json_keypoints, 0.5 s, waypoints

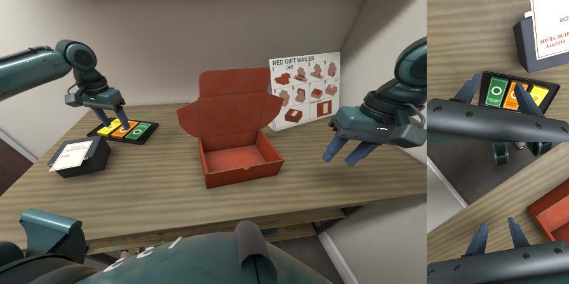R 396 -230 146, 1 1 -100, 1 100 1, 40. L 438 431 117, 2 1 -100, 1 100 1, 68. Base. Head 12 42. Camera 111 17 402, 73 16 -67, 21 -98 0
{"right": {"points": [394.2, -231.1, 265.7, 395.3, -259.6, 145.4, 395.8, -199.7, 146.1]}, "left": {"points": [435.8, 429.9, 237.3, 439.1, 474.8, 117.7, 437.8, 386.8, 117.0]}, "base": [0.0, 0.0, 0.000], "head": [0.211, 0.734]}

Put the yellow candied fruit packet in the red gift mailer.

{"right": {"points": [394.3, -231.0, 265.6, 395.3, -259.6, 145.2, 395.8, -199.7, 145.9]}, "left": {"points": [521.2, 560.0, 207.2, 528.9, 605.1, 87.9, 520.9, 517.5, 86.7]}, "head": [0.210, 0.732]}
